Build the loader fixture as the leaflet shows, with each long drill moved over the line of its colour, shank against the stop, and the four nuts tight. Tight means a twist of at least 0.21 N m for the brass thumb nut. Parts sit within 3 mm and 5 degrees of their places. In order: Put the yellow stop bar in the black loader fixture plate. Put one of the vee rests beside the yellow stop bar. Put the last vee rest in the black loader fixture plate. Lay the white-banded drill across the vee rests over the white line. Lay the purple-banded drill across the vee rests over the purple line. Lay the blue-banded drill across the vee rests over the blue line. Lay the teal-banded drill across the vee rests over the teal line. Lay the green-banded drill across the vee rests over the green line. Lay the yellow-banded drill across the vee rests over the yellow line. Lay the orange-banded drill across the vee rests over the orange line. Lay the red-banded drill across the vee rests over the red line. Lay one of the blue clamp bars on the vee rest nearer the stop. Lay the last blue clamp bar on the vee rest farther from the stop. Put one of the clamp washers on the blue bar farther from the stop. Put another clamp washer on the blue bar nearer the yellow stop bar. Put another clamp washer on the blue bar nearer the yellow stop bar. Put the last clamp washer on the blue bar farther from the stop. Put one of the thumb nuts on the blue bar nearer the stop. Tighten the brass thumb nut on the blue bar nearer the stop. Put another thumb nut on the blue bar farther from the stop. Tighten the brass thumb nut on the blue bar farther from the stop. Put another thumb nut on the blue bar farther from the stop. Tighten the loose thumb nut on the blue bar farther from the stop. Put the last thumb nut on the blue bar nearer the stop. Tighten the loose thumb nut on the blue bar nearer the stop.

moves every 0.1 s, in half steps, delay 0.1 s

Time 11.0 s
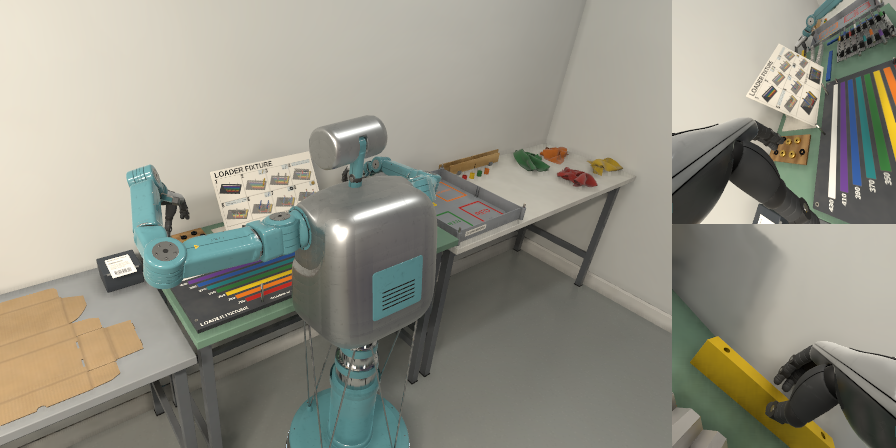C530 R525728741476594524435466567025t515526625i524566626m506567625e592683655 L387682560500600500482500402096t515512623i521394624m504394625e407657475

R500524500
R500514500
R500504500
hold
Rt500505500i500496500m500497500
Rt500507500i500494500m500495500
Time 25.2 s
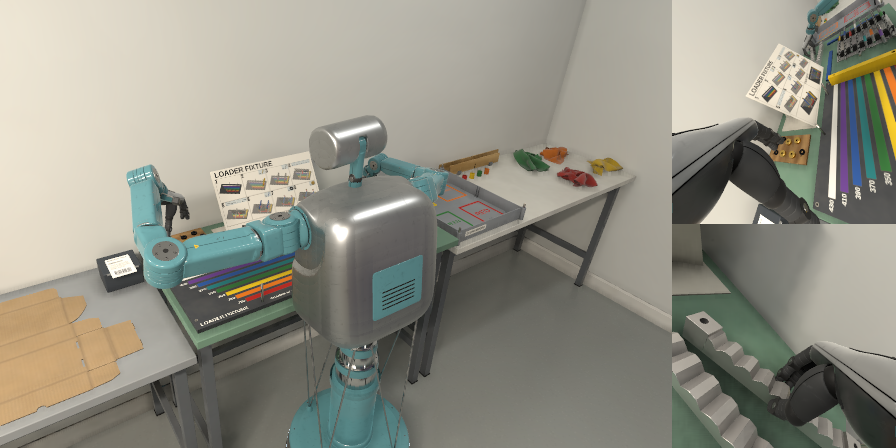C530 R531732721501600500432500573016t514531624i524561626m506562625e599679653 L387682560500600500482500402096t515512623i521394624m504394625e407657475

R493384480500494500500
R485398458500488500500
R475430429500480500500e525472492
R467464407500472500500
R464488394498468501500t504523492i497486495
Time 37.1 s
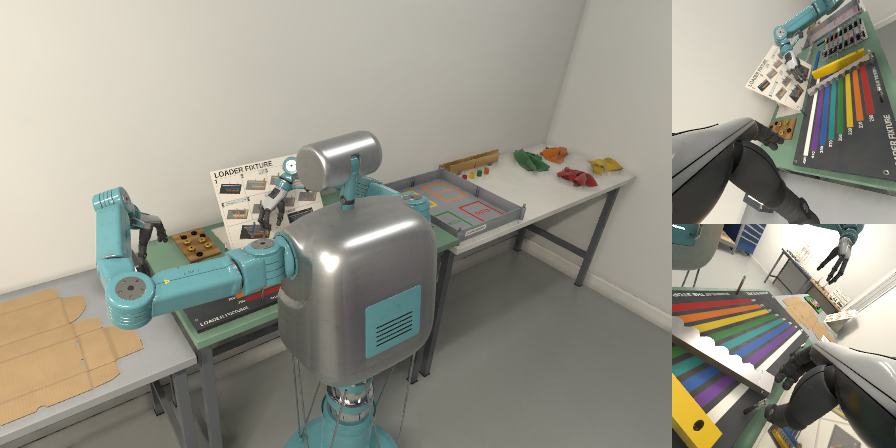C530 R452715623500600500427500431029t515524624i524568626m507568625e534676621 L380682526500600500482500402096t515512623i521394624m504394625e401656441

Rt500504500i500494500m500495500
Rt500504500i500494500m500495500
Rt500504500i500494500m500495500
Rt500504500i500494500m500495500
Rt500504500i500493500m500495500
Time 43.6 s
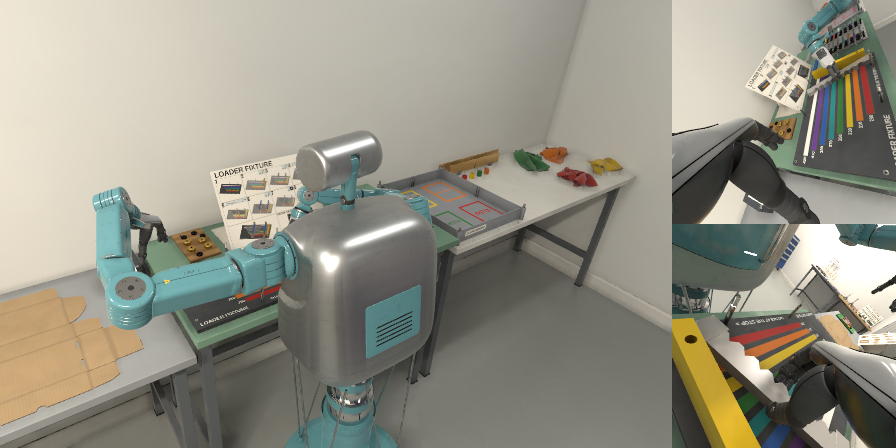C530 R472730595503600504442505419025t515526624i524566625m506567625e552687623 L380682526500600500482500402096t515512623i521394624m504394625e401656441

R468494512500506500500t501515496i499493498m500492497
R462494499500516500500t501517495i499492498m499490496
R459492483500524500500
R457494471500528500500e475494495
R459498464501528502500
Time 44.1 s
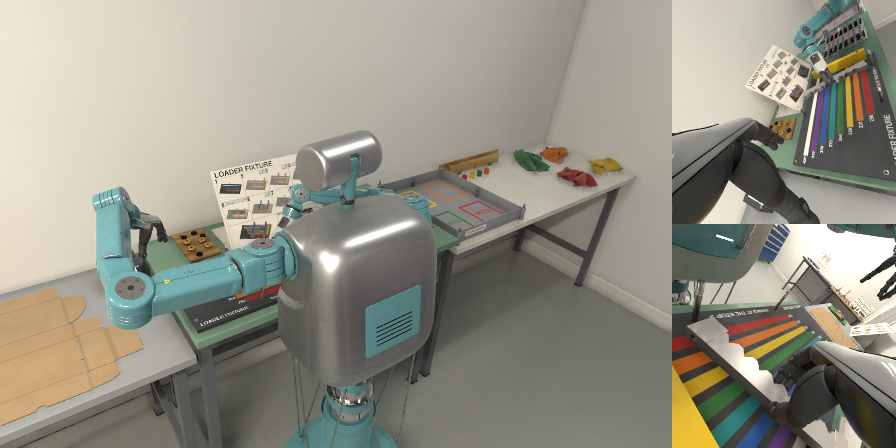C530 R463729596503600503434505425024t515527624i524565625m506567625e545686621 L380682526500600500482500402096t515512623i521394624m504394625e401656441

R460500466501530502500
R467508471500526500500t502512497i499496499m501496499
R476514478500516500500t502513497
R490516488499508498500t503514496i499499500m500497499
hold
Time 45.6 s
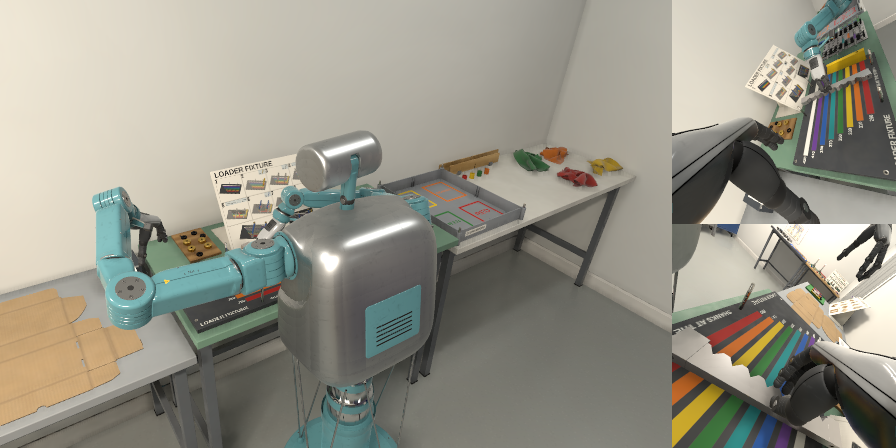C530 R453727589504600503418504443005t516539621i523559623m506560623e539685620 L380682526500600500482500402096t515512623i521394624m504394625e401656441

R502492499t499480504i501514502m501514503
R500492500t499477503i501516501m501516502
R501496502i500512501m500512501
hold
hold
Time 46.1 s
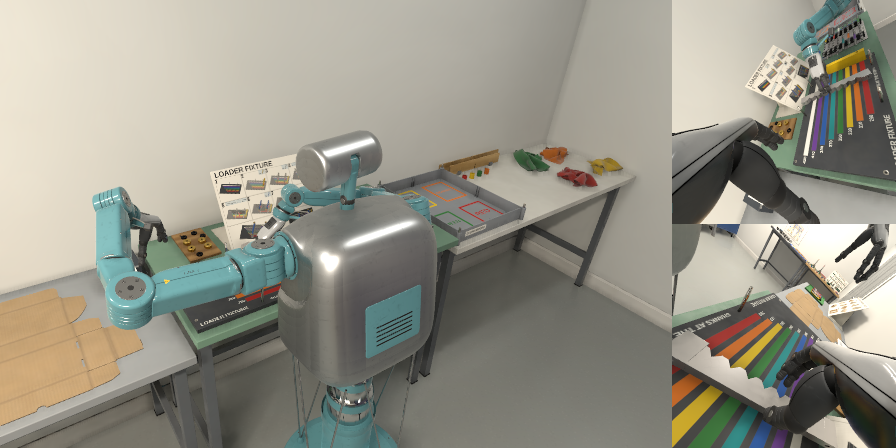C530 R453725589504600503418505443042t515518624i524576625m507576625e538684620 L380682526500600500482500402096t515512623i521394624m504394625e401656441

R500500500
hold
R500502500500494500500
R502504499500486500500
R503508497500478500500
R503514497500476500500
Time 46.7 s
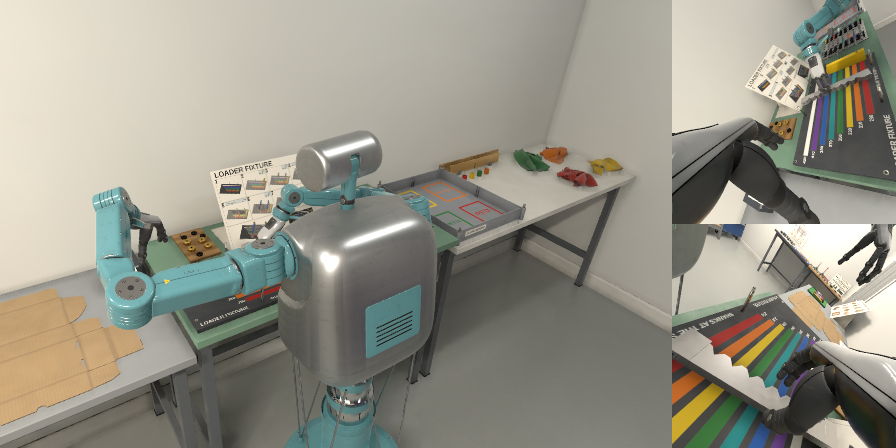C530 R453726589504600503421505439045t515516624i524577626m506576625e538684620 L380682526500600500482500402096t515512623i521394624m504394625e401656441

R503520500500480500500
R503520500
R500516500
hold
hold
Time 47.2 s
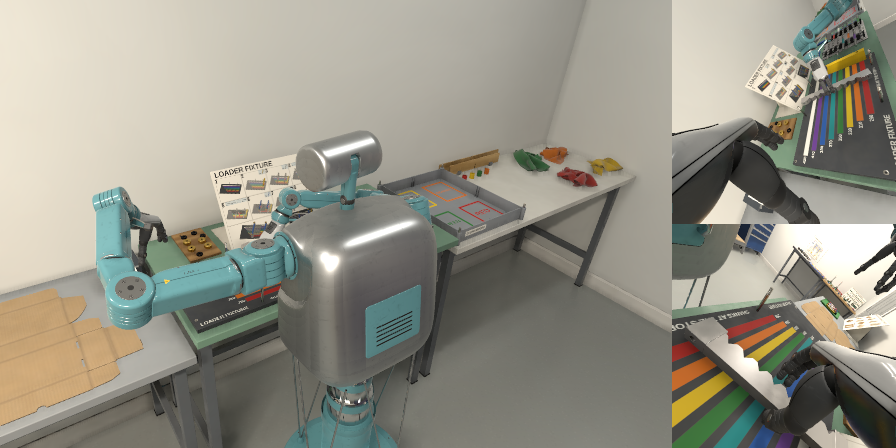C530 R454730588503600503429505429045t515516624i524577626m506576625e537686619 L380682526500600500482500402096t515512623i521394624m504394625e401656441

hold
Rt500506500i500495500m500495500
hold
Ri500494500
Rt500504500i500494500m500495500
Rt500503500i500494500m500495500
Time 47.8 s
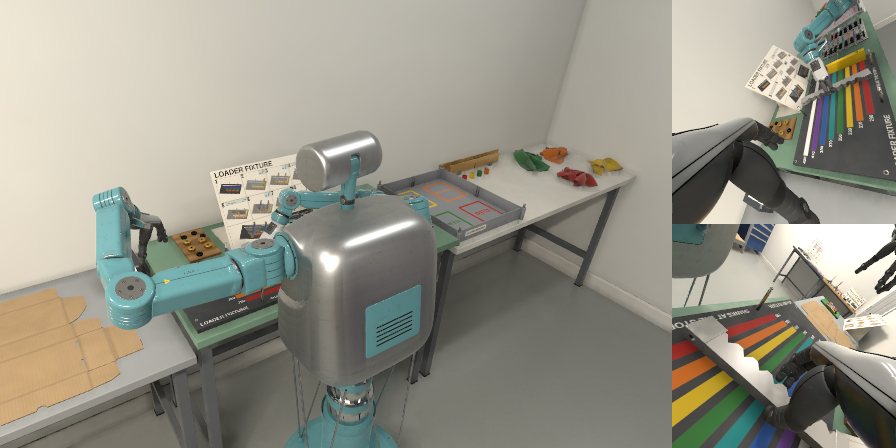C530 R454730588503600503429505429035t515522624i524572626m506572625e537687619 L380682526500600500482500402096t515512623i521394624m504394625e401656441

Rt500503500i500494500
Rt500503500i500494500m500495500
Rt500499500i500499500m500499500
Rt501504499i500498499m500498499
Rt501510498i499496498m500496498
Rt501514497i499494498m500494498
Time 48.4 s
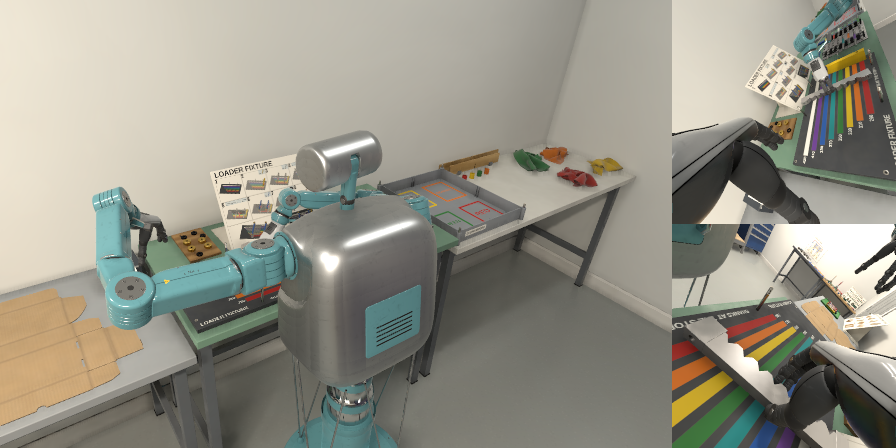C530 R454730588503600503429505429026t515525624i524565625m506567625e537686619 L380682526500600500482500402096t515512623i521394624m504394625e401656441

Rt501512497
Rt501512497i499493498m500494498
hold
Rm500493498
Ri499494499
hold
R500500500498500501500
R503498503489500509500
R507498508482500519500
R508496509476500524500
R511498509476500524500
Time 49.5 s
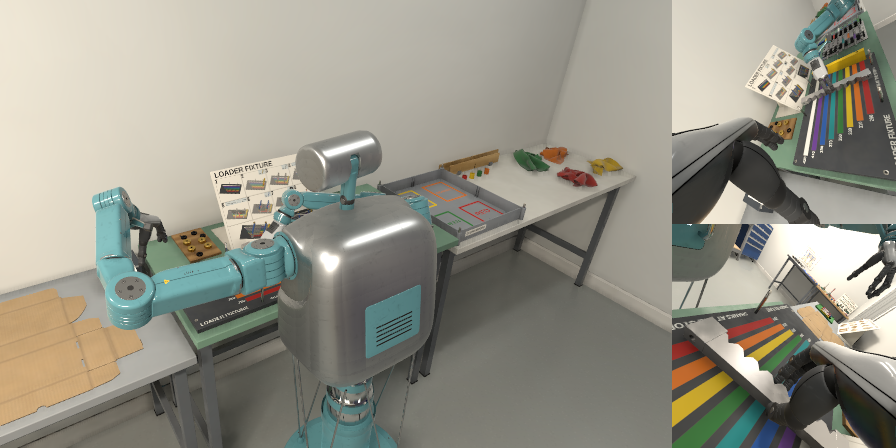C530 R454730589497600496430495429025t515526624i524564626m506567626e541689619 L380682526500600500482500402096t515512623i521394624m504394625e401656441

R509498511476500524500e546530498
R511500509477500525500
R509500511477500525500
R509502511476500524500
R508502509476500524500
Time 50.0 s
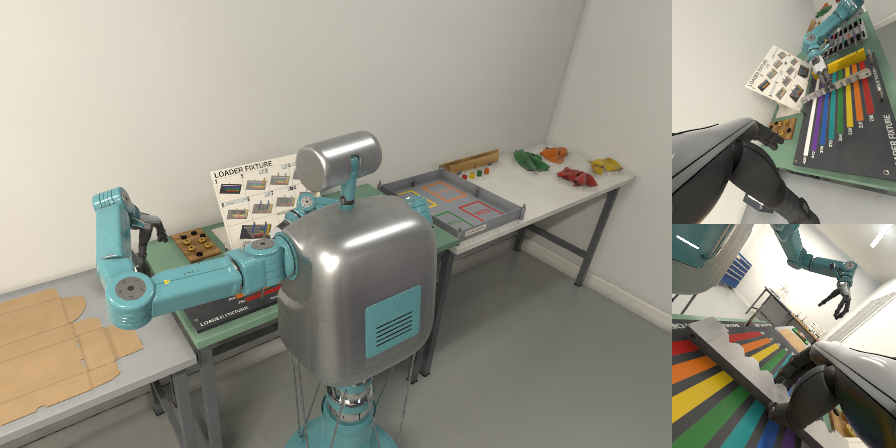C530 R456729590475594475434465433025t515526624i524564626m506567626e552698617 L380682526500600500482500402096t515512623i521394624m504394625e401657441

R508504509476500524500
R508504509474500525500
R508502509476502524500
R505502506486502515500
hold
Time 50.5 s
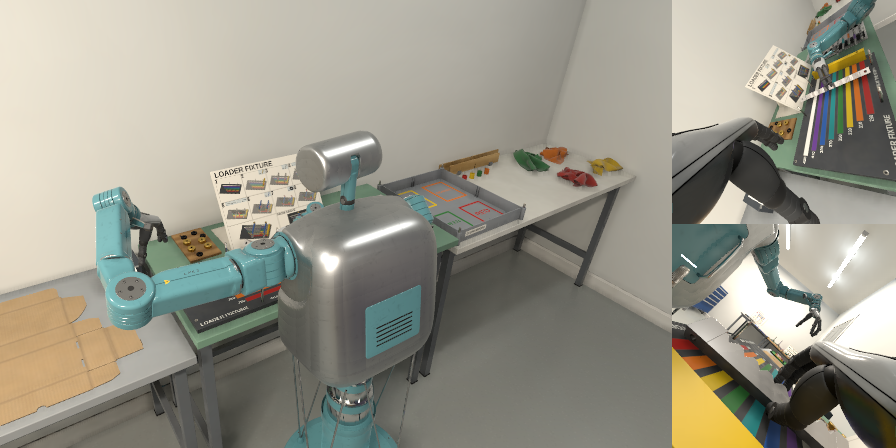C530 R457729592456578456445438445025t515526624i524564626m506567626e558708611 L380682526500600500482500402096t515512623i521394624m504394625e401657441

hold
hold
R505500506t501506499i499497499m500496498
R511500509t500499500i500499500m500499500
R513498512i500501500m500501500
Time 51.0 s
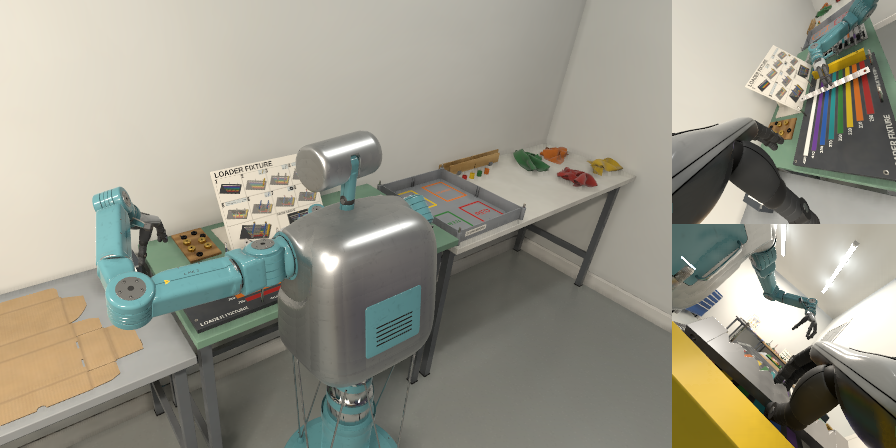C530 R458729592454576455446435446025t515526624i524564626m506567626e558709610 L380682526500600500482500402096t515512623i521394624m504394625e401657441

R513496512499498498500
R513496512
R510494512
R511496509i500499500m500499500
R508498509t500502500i500501500
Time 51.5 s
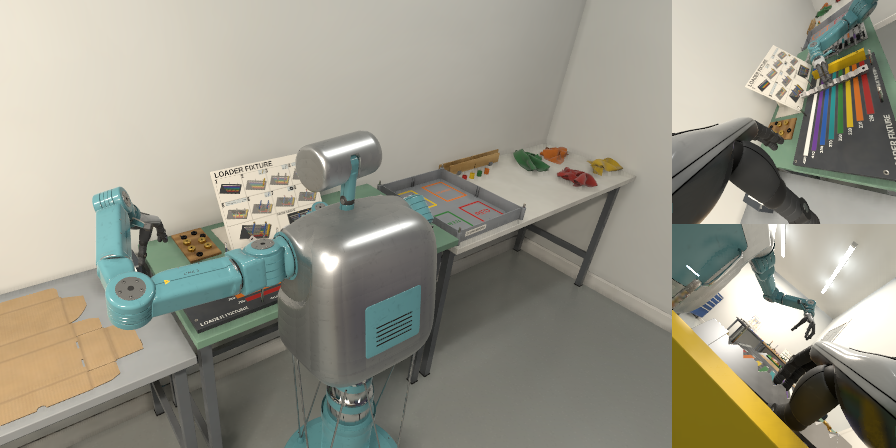C530 R461728595455576454446435446027t515525624i524566626m506569626e560708611 L380682526500600500482500402096t515512623i521394624m504394625e401657441

R505500506i500503500
R503496503
R500482500
R499468498502500499500t500499501m500501500e506482513
R497466497509500492500
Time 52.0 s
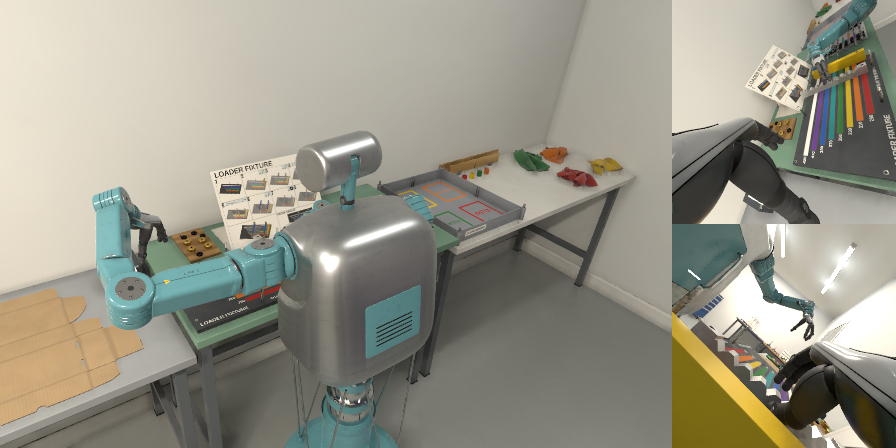C530 R462726597455576454446435446027t515526624i524568626m506568626e561708611 L380682526500600500482500402096t515512623i521394624m504394625e401657441

R495470494517500483500t500498501i500501500
R492476491523500478500t500499500
R489482491524500476500t500498500i500502500m500501500
R489488491524500476500
R491490492524500476500m500502500
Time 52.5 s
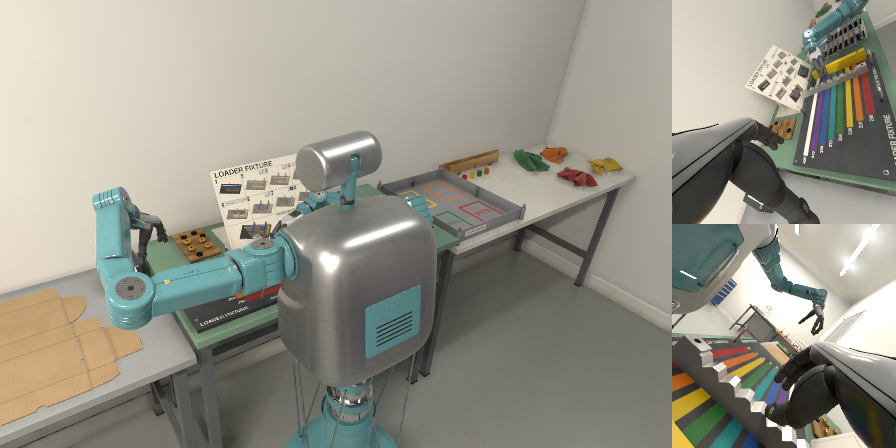C530 R461720595467588467438453437030t515524625i524569626m506569626e559698618 L380682526500600500482500402096t515512623i521394624m504394625e401657441

R492490491524500476500t500499500
R491490489526500475500t500499500i500501500
R491490489526500475500t500498500m500501500
R489490491524500476500i500502500e455450510
R491492492521500479500m500501500
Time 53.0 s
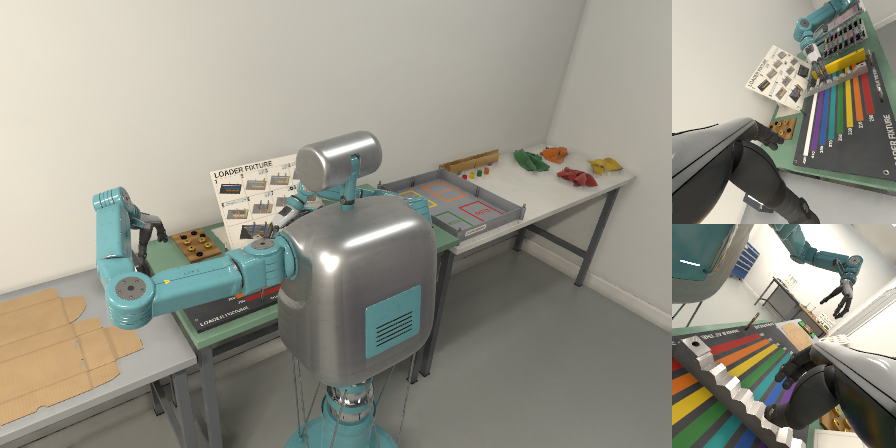C530 R459718594488599488431483430033t515523625i524571626m507571626e550687622 L380682526500600500482500402096t515512623i521394624m504394625e401657441

R492494494517500483500
R497498497509500489500
hold
hold
hold
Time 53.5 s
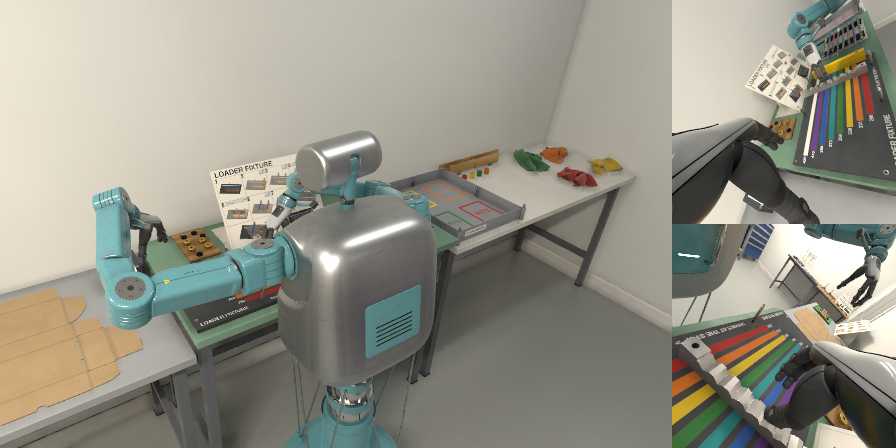C530 R459717593500600500429500429035t515522625i524572626m507572626e543680623 L380682526500600500482500402096t515512623i521394624m504394625e401656441

hold
R504508505500504500500
R509516508500508500500
R511518509500508500500
R509514508
R504510505500502503500
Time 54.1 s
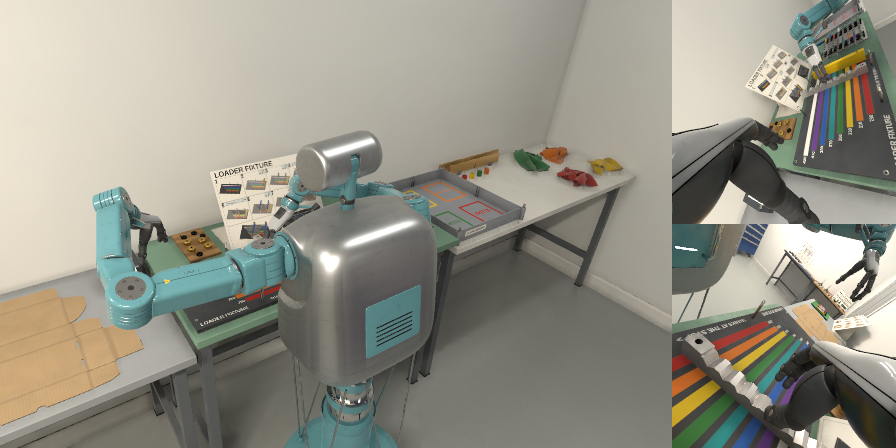C530 R460720595500600500426500432035t515522625i524572626m507572626e545681623 L380682526500600500482500402096t515512623i521394624m504394625e401656441

R501504502
R501500502
hold
hold
R500516500500500497500
R501530502
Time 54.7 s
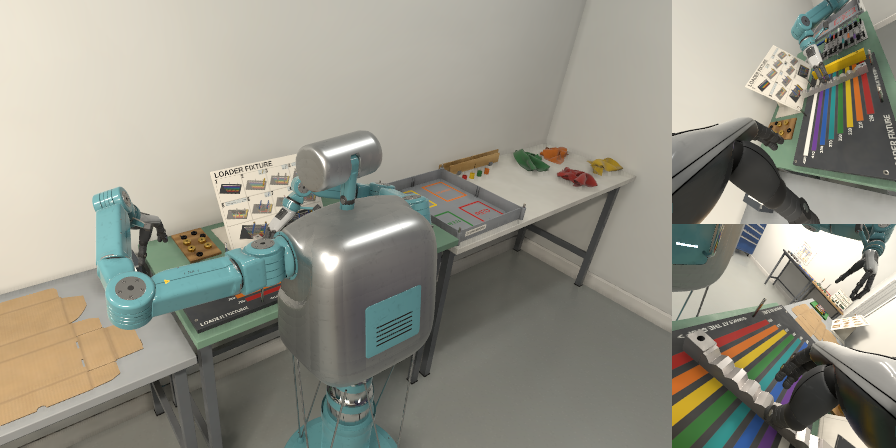C530 R461720595499600500426499433036t515522625i524572626m507572626e547682623 L380682526500600500482500402096t515512623i521394624m504394625e401656441

R501540502
R501542502
R500534500
R499524498
R500512500
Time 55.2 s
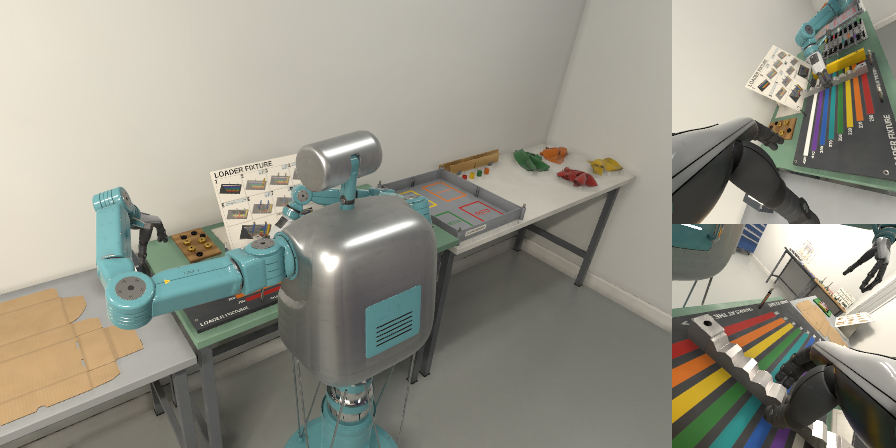C530 R461729595500600500426500433036t515522625i524572626m507572626e547686622 L380682526500600500482500402096t515512623i521394624m504394625e401656441

R500504500
hold
Rt500504500i500496500m500496500
Rt500506500i500494500m500494500
Ri500494500m500494500
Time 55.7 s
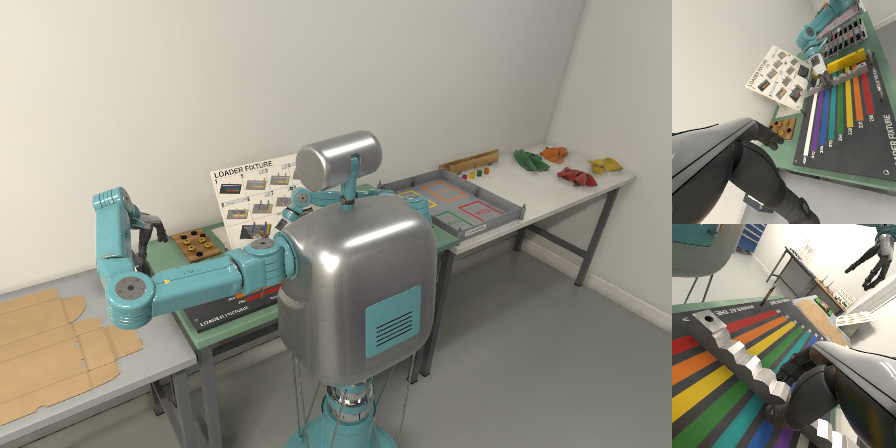C530 R461731595500600500426500433032t515523625i524571626m507570626e547687621 L380682526500600500482500402096t515512623i521394624m504394625e401656441

Rt500505500i499494500m500493500
Rt500505500i500494500m500493500
Rt500505500i500494500m500493499
Rt500500499i500493500m500499499
Rt501509497i499495498m499494497
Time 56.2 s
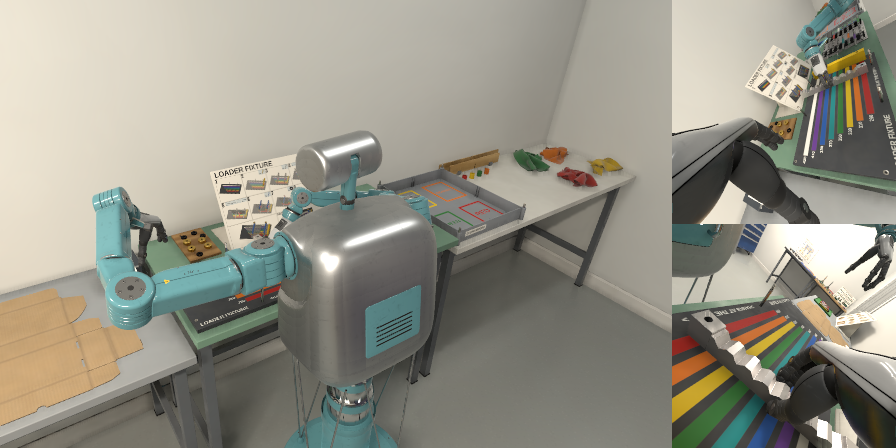C530 R461731595500600500426500433019t515529625i524563626m507563627e547687621 L380682526500600500482500402096t515512623i521394624m504394625e401656441

Rt502519494i498492497m499490496
Rt503527490i498489495m499487494
Rt503525491
Rt503525491
Ri498488496
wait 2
R500480500
R503456500500502500500
R510424499500504500500
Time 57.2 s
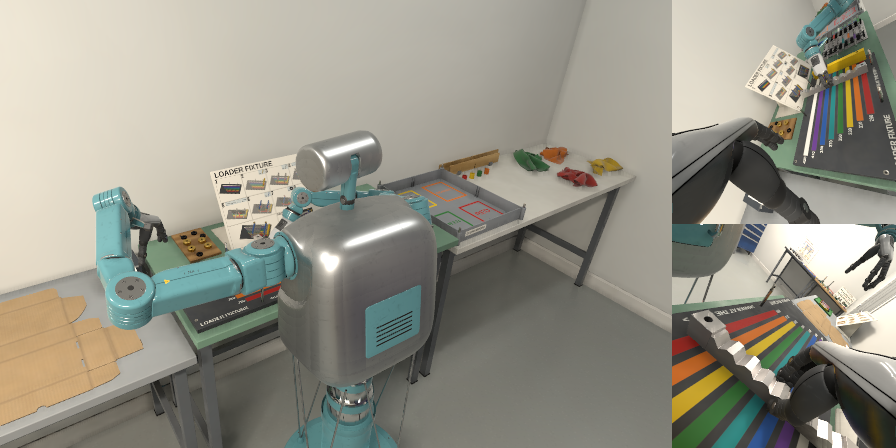C530 R461730595501600500426501433016t515530624i524561625m506561625e547687622 L380682526500600500482500402096t515512623i521394624m504394625e401656441

R521406500500506500500e514452519
R533406501500508500500e527450519
R542424503500512500500e540462516
R549458502500514500500e552480511
R551490501499514498500e556494507
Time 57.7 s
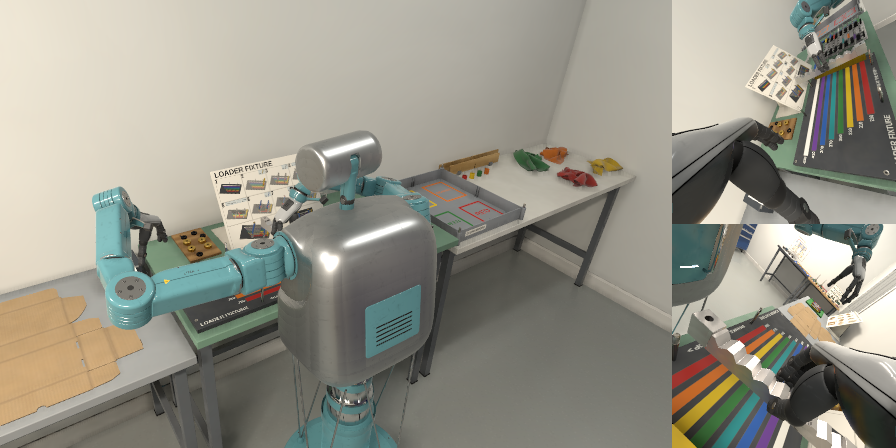C530 R467710596500600500422500438016t515530624i524561625m506561625e553677626 L380682526500600500482500402096t515512623i521394624m504394625e401656441

R535510501
R515514503500504500500
R503510500
hold
hold
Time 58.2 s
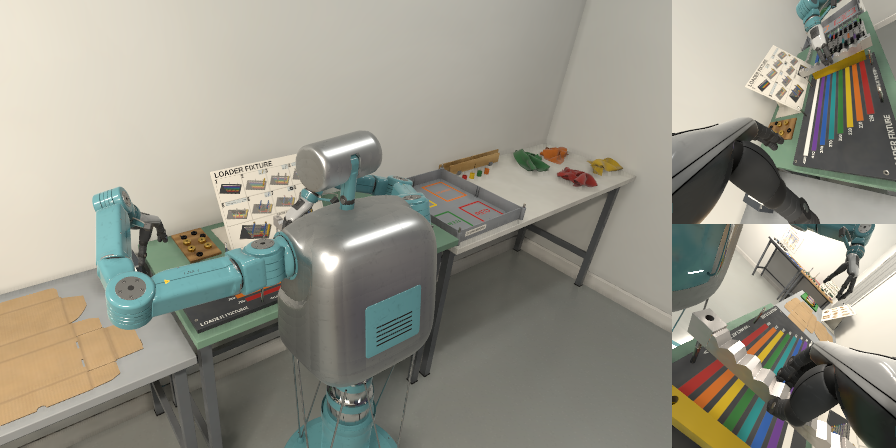C530 R475711596500600500418500443016t515530624i524561625m506561625e561677626 L380682526500600500482500402096t515512623i521394624m504394625e401656441

hold
R500500500
R499504498500498500500
R499508498
R499508498498498501500
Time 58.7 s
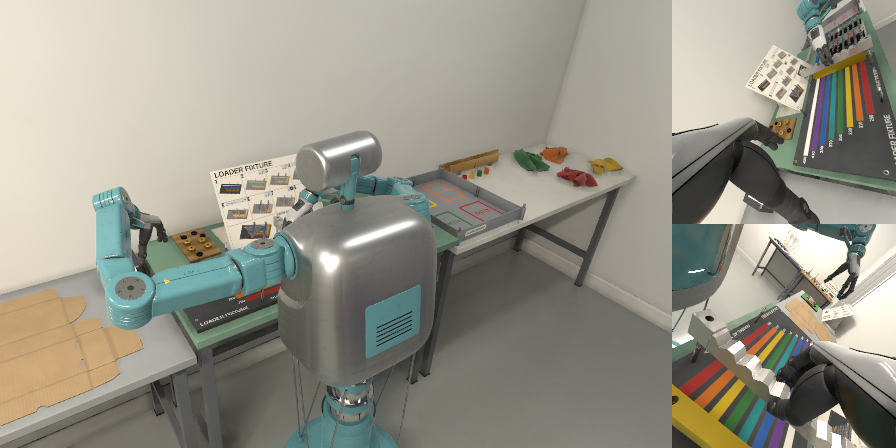C530 R475712596500600500418500443016t515530624i524561625m506561625e561678626 L380682526500600500482500402096t515512623i521394624m504394625e401656441

R500508500
R500506500
R500506500
R500504500
hold
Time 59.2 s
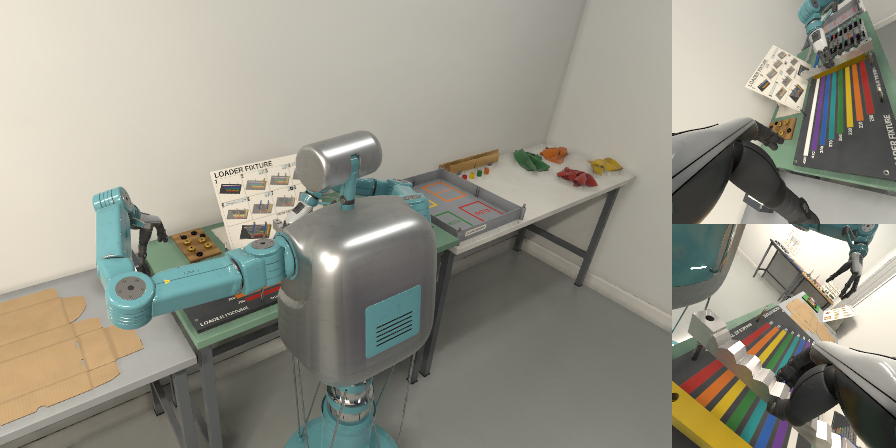C530 R474715596500600499418500442016t515530624i524561625m506561625e561679626 L380682526500600500482500402096t515512623i521394624m504394625e401656441

hold
hold
R500498500501500502500
R499502498504500502500
R499506498
R500508497t502525491i497487495m500488495
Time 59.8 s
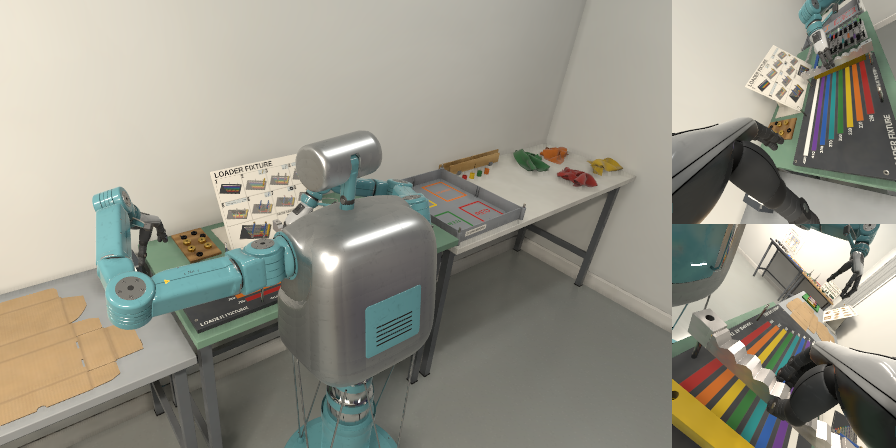C530 R474716596499600501418500442016t515530624i524561625m506561625e562680626 L380682526500600500482500402096t515512623i521394624m504394625e401656441

R500508500
R501506502500498500500
R501504502
R500502500
R500500500500502500500
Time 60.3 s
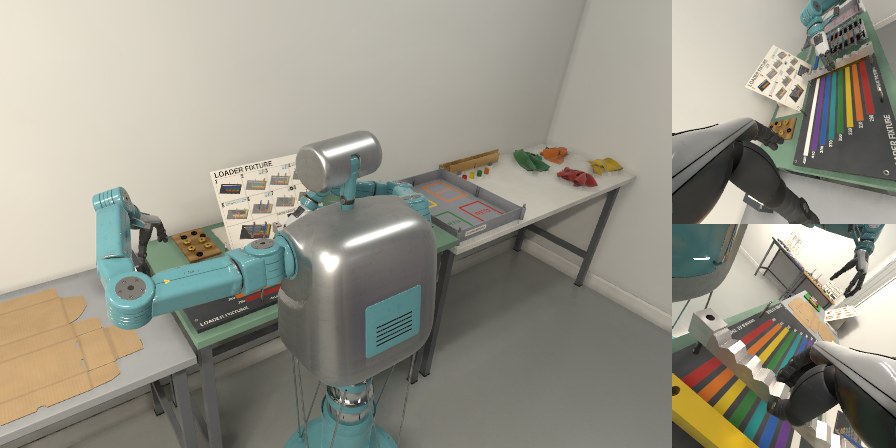C530 R474718596499600501419500442016t515530624i523561625m507561626e562681625 L380682526500600500482500402096t515512623i521394624m504394625e401656441

R499500498
R500500497
R500502497
R502502499
R500504500
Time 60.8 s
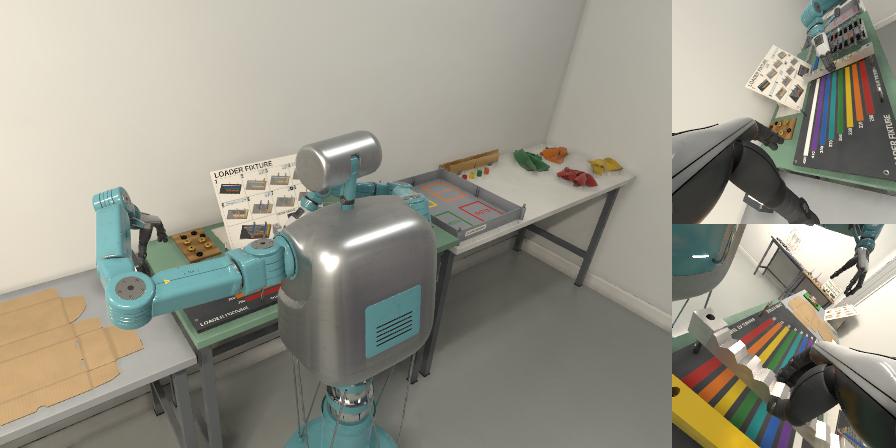C530 R474719596499600501418500442016t515530624i523561625m507561626e562681625 L380682526500600500482500402096t515512623i521394624m504394625e401656441

R500502500
R500500500
hold
hold
R500516500501500502500
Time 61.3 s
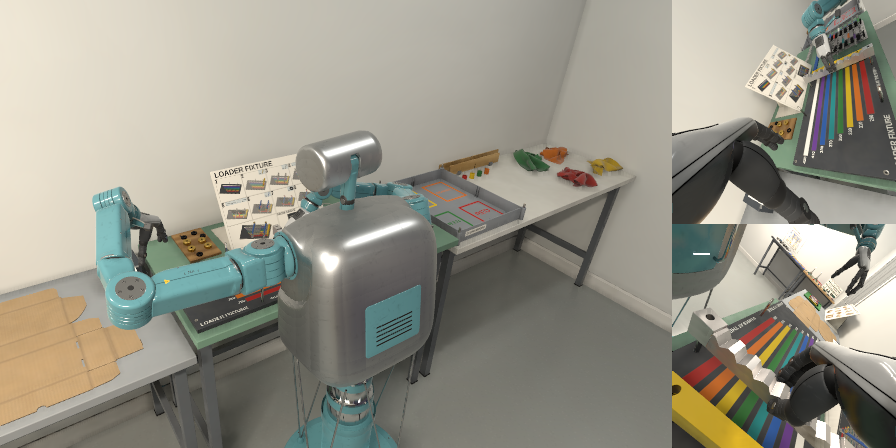C530 R474720596499600501418500442016t515530624i523561625m507561626e562682625 L380682526500600500482500402096t515512623i521394624m504394625e401656441

R500536500
R502544499501500502500
R500536500
R500526500501500502500
R500514500
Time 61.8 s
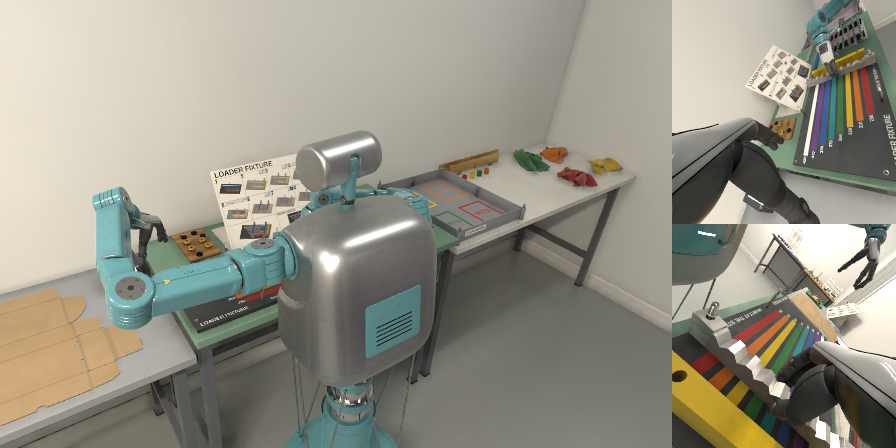C530 R474729596498600502418499442016t515530624i523561625m507561626e563686624 L380682526500600500482500402096t515512623i521394624m504394625e401656441

hold
R500500500
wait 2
R500500500t500513496i499494498m499494498
Rt501500500i500500501m500499500
Rt500499500i500501500m500501500
Rt500499500i500501500m500502500
Rt500499499i500502499m500502499
Rt500498500i500503500m500503500
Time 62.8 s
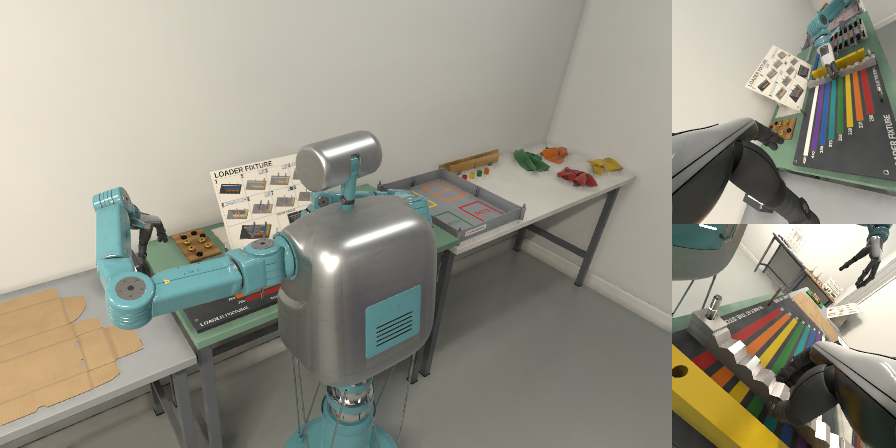C530 R474731596497600502418499442021t515528624i524563626m507563626e564687623 L380682526500600500482500402096t515512623i521394624m504394625e401656441

Rt500495500i500506500m500506500
hold
Rt500498500m499504500
hold
Rt500501500
Rm500500499
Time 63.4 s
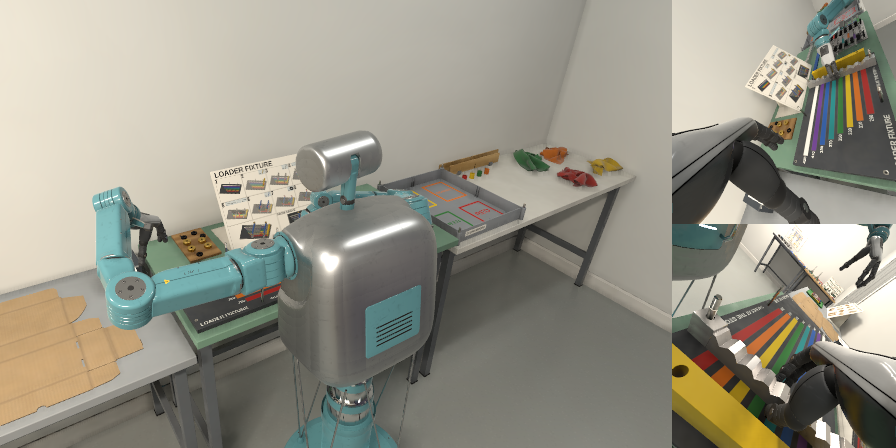C530 R474731596497600502418499442031t515524624i524569626m506570626e564687623 L380682526500600500482500402096t515512623i521394624m504394625e401656441

R500488500
R500468500
R503440503
R505418509500504500500e502456514
R516426531500514500500
R534458563499526498500
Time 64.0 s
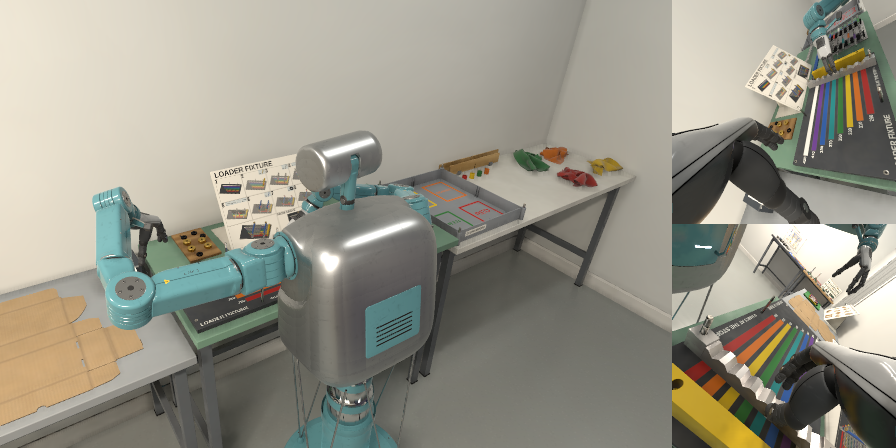C530 R475720597497600503418499443030t515524624i524569626m507570625e564682625 L380682526500600500482500402096t515512623i521394624m504394625e401656441

R548486586499536498500t500499500i500501500
R551498593499540498500
R550500592500540500500m500501500
R549502593500540500500
R550502592500540500500
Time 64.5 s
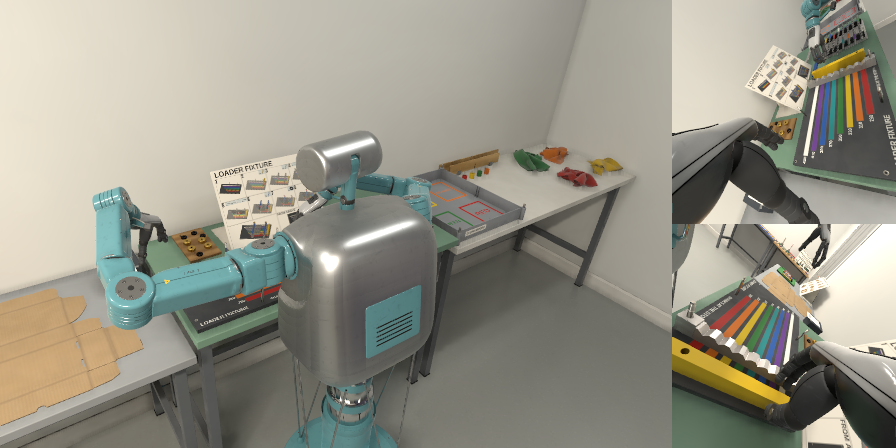C530 R486714617499600502405499470031t515524624i524570626m507570625e579677624 L380682526500600500482500402096t515512623i521394624m504394625e401656441

R550500592500538500500
R550500592500538500500t500499500i500501500e542482487
R549500593499540498500
R550500592499540498500m500501500
R550500592500540500500
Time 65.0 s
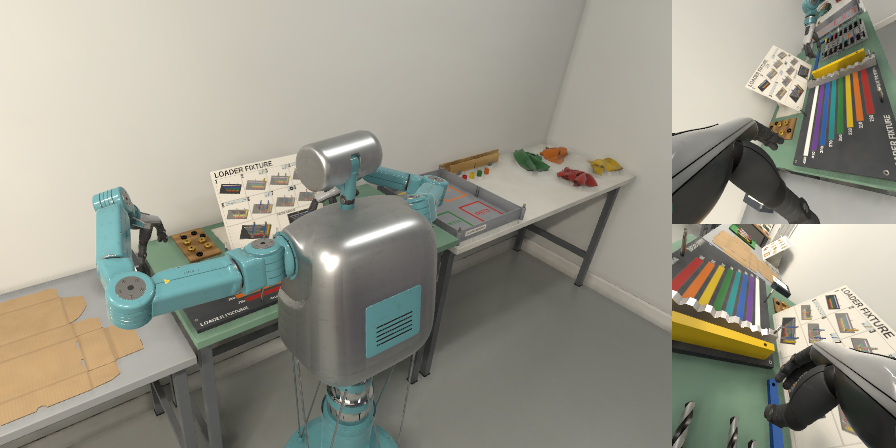C530 R499714641500600502400499506033t515523624i524571626m507571625e592673621 L380682526500600500482500402096t515512623i521394624m504394625e401656441

R551500593500540500500t500499500
R549500593500538500500
R550500592502538499500i500501500
R550500592502540499500
R550502592500540500500
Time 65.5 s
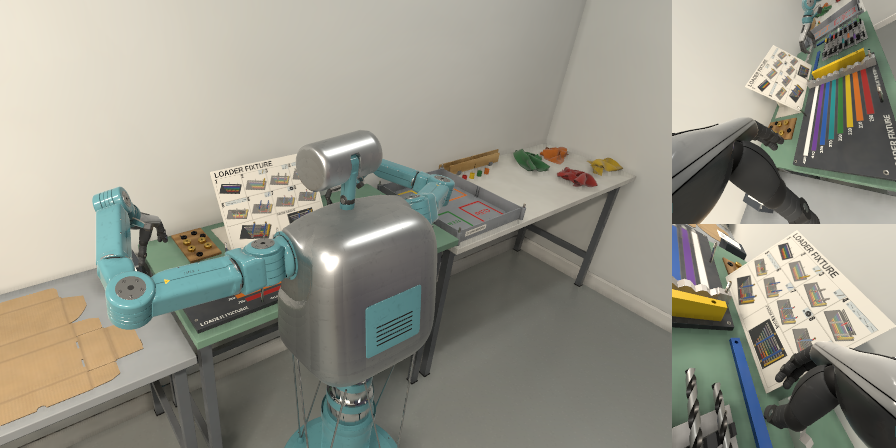C530 R512715665500600501408500540034t515522624i524571626m507571625e596672619 L380682526500600500482500402096t515512623i521394624m504394625e401656441

R549506593500540500500
R549514593500538500500t500499500m500501500e485496507
R549524590502538499500
R545532583503536500500
R538536568502530499500
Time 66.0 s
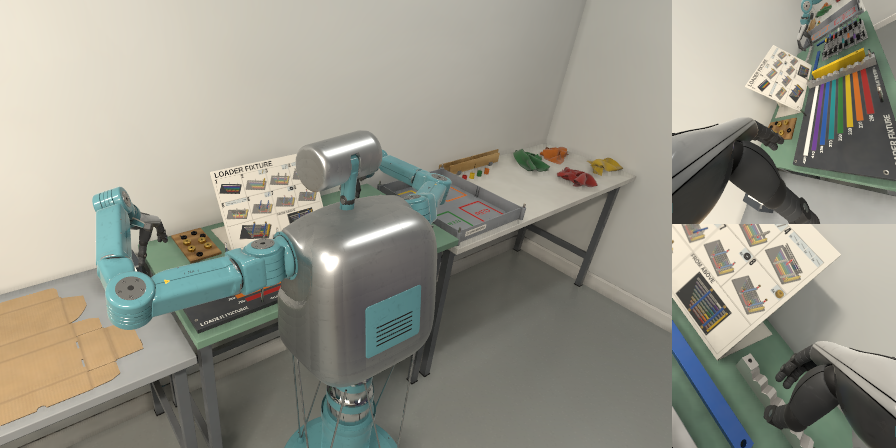C530 R525717689500600500428500569035t515522624i524572626m507572625e592672621 L380682526500600500482500402096t515512623i521394624m504394625e401656441

R527532553500524500500
R520526538500516500500
R512516524503510500500
hold
hold
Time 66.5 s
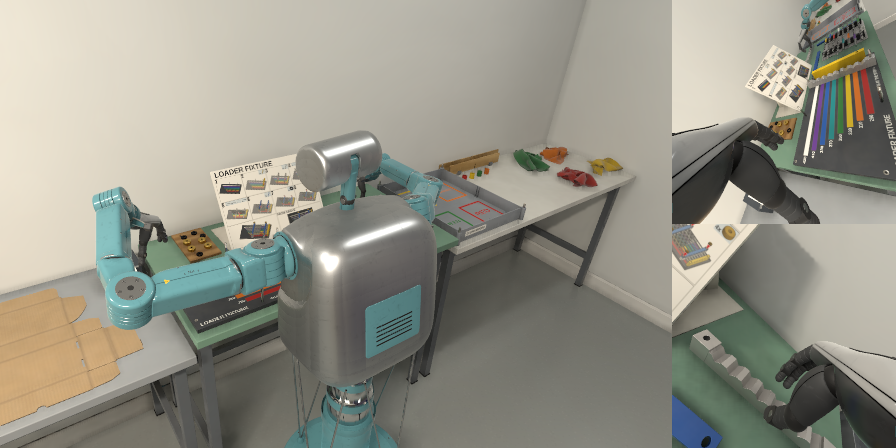C530 R532724702500600500443500582036t515521624i524572626m507572625e586674623 L380682526500600500482500402096t515512623i521394624m504394625e401656441

hold
R498516501
R498532504
R497540503
R500540500
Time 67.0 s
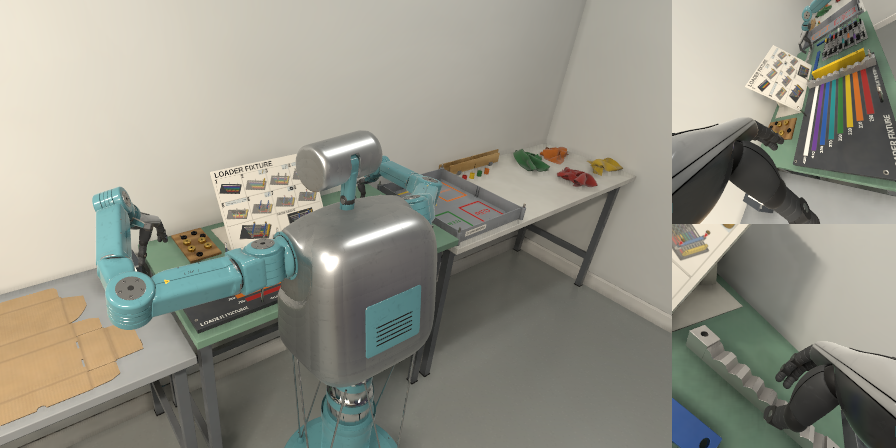C530 R532727702500600500443500582036t515521624i524572626m507572625e586675623 L380682526500600500482500402096t515512623i521394624m504394625e401656441

R500532500
R500524500
R498512501
R500504500
hold
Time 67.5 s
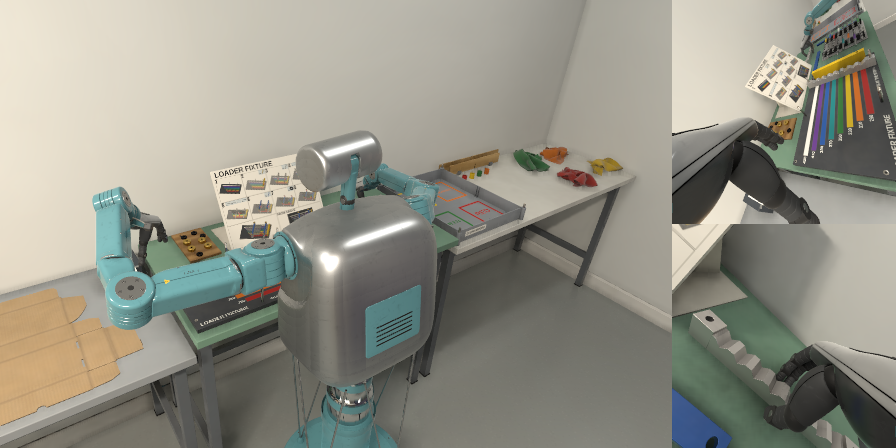C530 R532735703500600500443500582036t515521624i524572626m507572625e584679622 L380682526500600500482500402096t515512623i521394624m504394625e401656441

Rt500503500i500496500m500498500
Rt500505500i500494500m500496500
Ri500494500m500496500
Rt500504500i500494499m500496500
Rt500504500i500494499m500496500
Ri500495500m500496500
